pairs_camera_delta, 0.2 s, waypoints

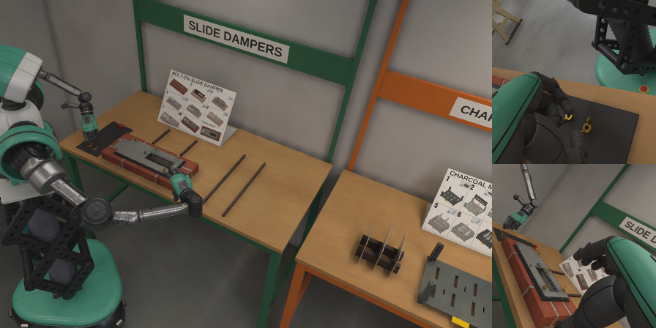R -295 90 1627, -37 18 91, -30 -95 7, 96, tips 15 -8 124, 21 102 125, 4 103 125, -13 103 121, -27 98 105. L -810 -118 2106, -8 75 65, -32 -64 70, 11, tips 17 -28 106, 17 -66 108, 6 -43 74, -10 -41 66, -21 -39 60. Base. Camera 1397, 8 -75 -66

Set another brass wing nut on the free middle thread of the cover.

R: position x=+0 y=+1 z=+0 grip=+1 thumb thumb_x=+0 thumb_y=+0 thumb_z=+0 middle middle_x=+0 middle_y=+1 middle_z=+0 ring ring_x=+0 ring_y=+1 ring_z=+1 little little_x=-1 little_y=+3 little_z=-2 | L: position x=+0 y=+4 z=+2 rotation rx=+0.3 ry=-0.1 rz=+0.1 grip=+1 thumb thumb_x=+0 thumb_y=+0 thumb_z=+0 index index_x=+0 index_y=+0 index_z=+0 middle middle_x=+0 middle_y=+0 middle_z=+0 ring ring_x=+0 ring_y=+0 ring_z=+0 little little_x=+0 little_y=+0 little_z=+0 | base forward=+0 left=+0 turn_left=+0.0
